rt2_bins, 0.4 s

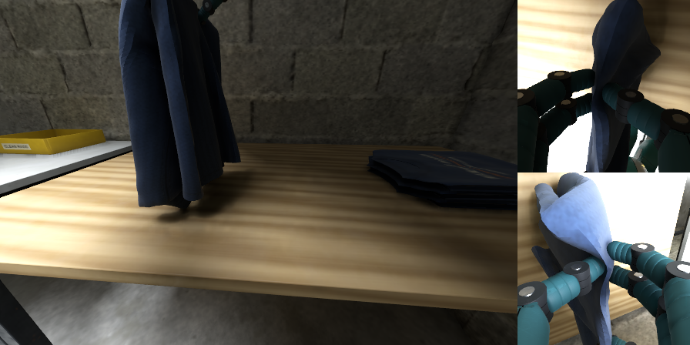R 314 346 363, -13 39 -91, -54 75 39, 0, tips 0 -7 144, 12 10 146, -12 9 146. L 424 418 368, -10 23 -97, 57 -79 -24, 2, tips 0 7 144, 12 -14 145, -12 -11 146. Base. Head 40 22. Camera 175 60 209, 71 59 -38, 64 -77 0

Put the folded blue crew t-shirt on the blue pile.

0 128 128 128 128 128 128 255 128 128 128 128 128 128 128 128 128 128 128 128 128 128 128 255 128 128 128 128 128 128 128 128 128 159 151 128 128 128
